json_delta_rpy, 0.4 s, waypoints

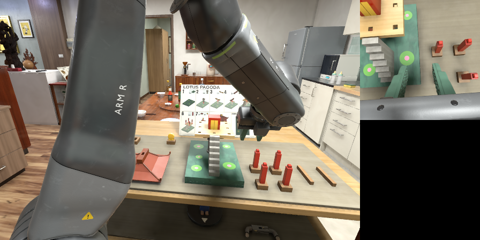R 449 -345 1052, 56 0 -83, 0 -100 0, 40. Base. Camera -97 -183 1299, 93 11 -34, 11 -99 0

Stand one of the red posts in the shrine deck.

{"arm": {"position": {"x": -48.9, "y": -49.7, "z": -52.6}, "rotation": {"roll": -0.1, "pitch": 0.8, "yaw": -0.1}}, "base": {"forward": 0.0, "left": -0.1, "turn_left": 0.0}}
